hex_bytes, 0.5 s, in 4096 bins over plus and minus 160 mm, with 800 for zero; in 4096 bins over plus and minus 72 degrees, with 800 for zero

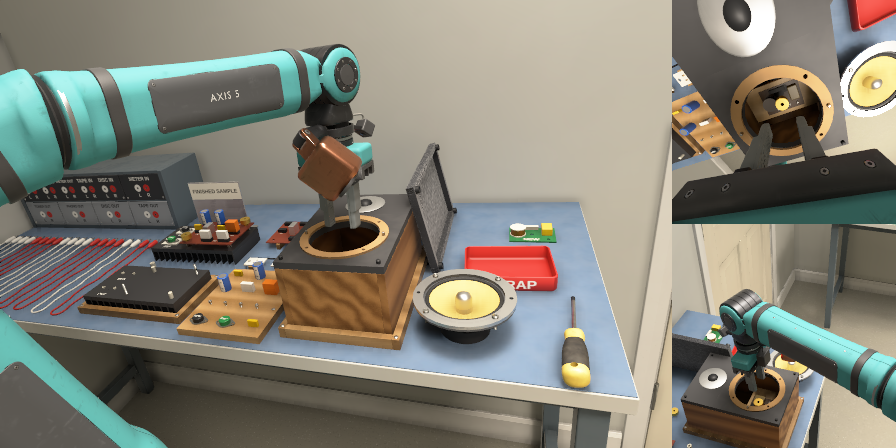R -37 303 677, -3 100 -8, 90 -1 -45, 35. Camera 476, -6 42 91, 99 15 0

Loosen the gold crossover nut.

8058018068067F6804AE1
